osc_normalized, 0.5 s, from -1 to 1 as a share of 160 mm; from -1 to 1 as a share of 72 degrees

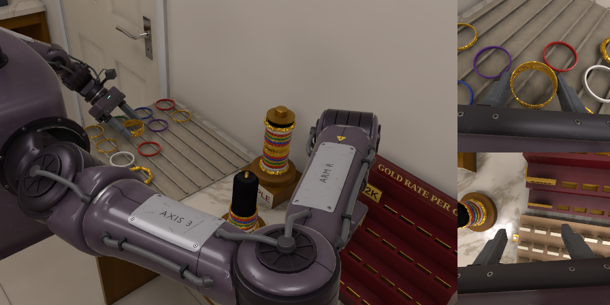R 474 -343 168, 19 20 -96, 21 -97 -15, 78. L 457 328 45, 43 -64 -64, -83 -56 0, 64. Base. Camera -62 -659 797, 54 59 -61, 76 -65 5

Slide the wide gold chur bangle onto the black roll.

[-0.002, 0.000, 0.001, 0.000, 0.000, 0.000, -0.42, 0.004, -0.442, 0.521, 0.000, 0.000, -0.006, -0.10, 0.000, 0.000, 0.000]
